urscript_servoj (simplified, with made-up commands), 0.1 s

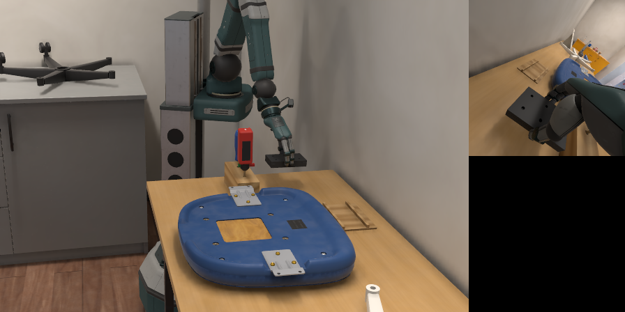R joints 56 20 141 -19 15, 320 -340 106, 15 5 -99, 39 -92 1, 64, tips 16 7 125, 21 86 126, 4 87 125. Torso joints 560. Base. Camera 424 -2224 787, -13 93 -34, 99 15 3
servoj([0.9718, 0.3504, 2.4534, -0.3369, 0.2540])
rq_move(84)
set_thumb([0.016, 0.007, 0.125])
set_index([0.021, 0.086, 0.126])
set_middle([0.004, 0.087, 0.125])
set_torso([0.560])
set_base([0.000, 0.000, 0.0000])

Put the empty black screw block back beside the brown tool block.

servoj([0.9707, 0.4990, 2.4378, -0.4714, 0.2555])
rq_move(124)
set_thumb([0.017, 0.035, 0.121])
set_index([0.020, 0.070, 0.125])
set_middle([0.004, 0.077, 0.124])
